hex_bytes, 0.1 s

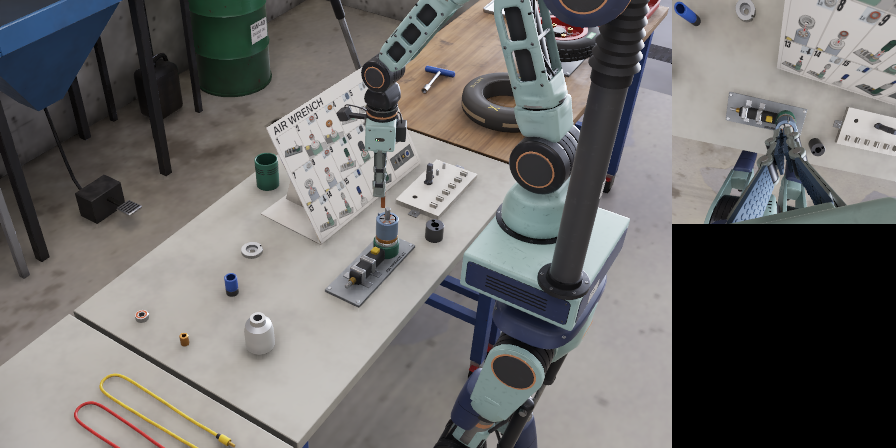R 85 1020 1382, 0 100 0, 11 0 99, 2. Base. Camera 2029, -1 63 78, 100 1 0

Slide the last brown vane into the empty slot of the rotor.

809801883800800800FFF800800800
